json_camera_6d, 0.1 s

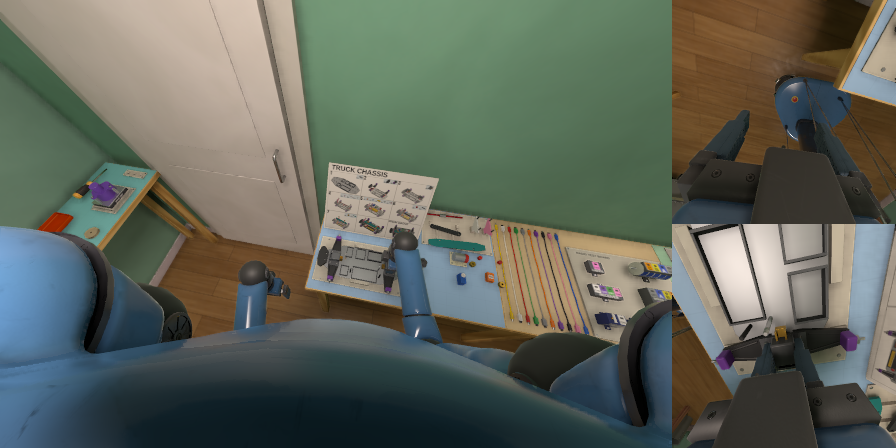R 216 171 898, 0 50 87, 19 -85 49, 29. L -224 247 806, 0 49 87, 99 9 -5, 94. Base. Camera 1727, 0 -50 -87
{"right": {"position": [0.216, 0.171, 0.898], "rotation": [-0.981, -0.169, 0.095, 0.194, -0.851, 0.488], "gripper": 0.029}, "left": {"position": [-0.224, 0.247, 0.806], "rotation": [0.109, -0.864, 0.491, 0.994, 0.095, -0.054], "gripper": 0.094}, "base": [0.000, 0.000, 0.000]}

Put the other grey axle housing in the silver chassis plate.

{"right": {"position": [0.216, 0.171, 0.900], "rotation": [-0.981, -0.169, 0.095, 0.194, -0.851, 0.488], "gripper": 0.039}, "left": {"position": [-0.224, 0.247, 0.806], "rotation": [0.109, -0.864, 0.491, 0.994, 0.095, -0.054], "gripper": 0.094}, "base": [0.000, 0.000, 0.000]}
